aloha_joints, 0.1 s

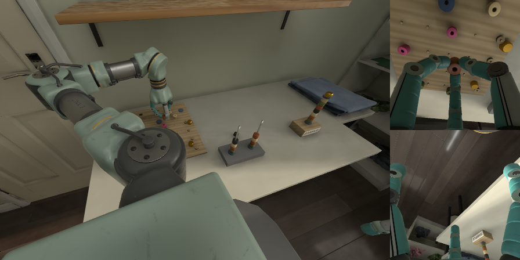R joints 116 18 -103 100 -96 98 138, 450 -34 227, 0 0 -100, 0 100 0, 142, tips 0 -82 147, 71 41 147, -71 41 147. L joints 88 125 -88 115 -124 109 -10, 125 613 113, 0 0 -100, 82 58 0, 17, tips 0 15 146, 14 -8 146, -16 -8 146. Torso joints 258. Base. Head 67 46. Camera 54 77 555, 27 64 -72, 92 -38 0
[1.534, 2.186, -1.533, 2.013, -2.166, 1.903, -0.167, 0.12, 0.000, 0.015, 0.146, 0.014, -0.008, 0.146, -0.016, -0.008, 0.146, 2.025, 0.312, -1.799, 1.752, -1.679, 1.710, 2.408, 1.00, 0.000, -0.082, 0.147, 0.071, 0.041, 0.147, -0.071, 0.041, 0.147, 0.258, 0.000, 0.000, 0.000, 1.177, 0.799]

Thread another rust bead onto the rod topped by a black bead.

[1.537, 2.065, -1.437, 2.163, -2.170, 2.017, 0.047, 0.01, 0.000, 0.005, 0.141, 0.001, 0.000, 0.140, -0.002, -0.001, 0.139, 2.030, 0.312, -1.797, 1.749, -1.675, 1.715, 2.403, 1.00, 0.000, -0.082, 0.147, 0.071, 0.041, 0.147, -0.071, 0.041, 0.147, 0.255, 0.000, 0.000, 0.000, 1.175, 0.799]
